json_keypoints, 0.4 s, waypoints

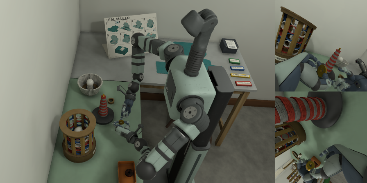R 329 -111 115, 31 92 22, 11 20 -97, 29, tips 13 11 105, 13 68 106, 5 37 62, -8 33 55. L 341 -61 125, -4 -97 -22, -100 4 0, 17, tips 14 -19 91, 14 -58 92, 5 -38 53, -8 -36 47. Base. Camera 495 928 1368, -16 -69 -70, -99 11 11
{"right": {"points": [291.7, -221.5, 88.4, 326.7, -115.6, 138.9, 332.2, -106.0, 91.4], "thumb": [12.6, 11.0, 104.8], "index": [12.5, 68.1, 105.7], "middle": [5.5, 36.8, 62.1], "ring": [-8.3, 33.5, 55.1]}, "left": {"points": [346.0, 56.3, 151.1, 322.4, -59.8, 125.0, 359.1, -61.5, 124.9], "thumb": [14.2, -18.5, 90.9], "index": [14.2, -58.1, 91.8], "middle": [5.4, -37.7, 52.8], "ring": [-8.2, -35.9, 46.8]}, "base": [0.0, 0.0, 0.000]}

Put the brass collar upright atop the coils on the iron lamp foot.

{"right": {"points": [300.4, -173.2, 94.7, 335.3, -67.4, 145.9, 340.9, -57.5, 97.0], "thumb": [12.6, 10.0, 104.8], "index": [12.5, 69.2, 105.7], "middle": [4.7, 36.8, 62.3], "ring": [-8.3, 33.6, 54.5]}, "left": {"points": [346.1, 56.5, 151.2, 330.0, -60.0, 125.0, 351.6, -61.0, 124.9], "thumb": [14.5, -22.1, 89.5], "index": [15.2, -51.6, 89.5], "middle": [5.4, -37.7, 52.7], "ring": [-8.2, -36.0, 46.7]}, "base": [0.1, 0.0, 0.000]}
